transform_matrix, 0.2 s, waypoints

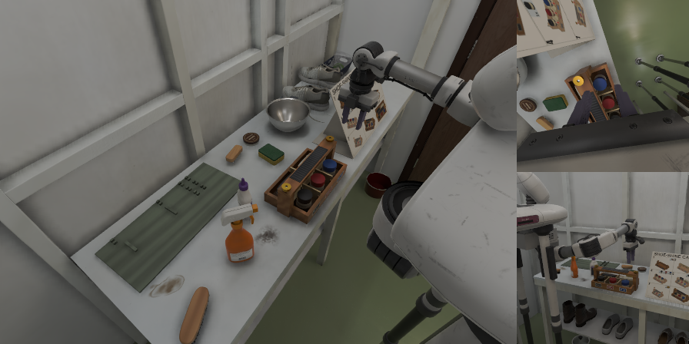R 585 -360 236, 0 -1 -100, -100 -4 0, 42. Base. Camera 205 398 795, 53 -47 -70, -68 -73 -3
matrix: 0.045 -0.999 -0.001 0.585 -0.999 -0.045 -0.007 -0.360 0.007 0.001 -1.000 0.236; gripper: 0.042
base: 0.000 0.000 0.000

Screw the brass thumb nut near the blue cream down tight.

done
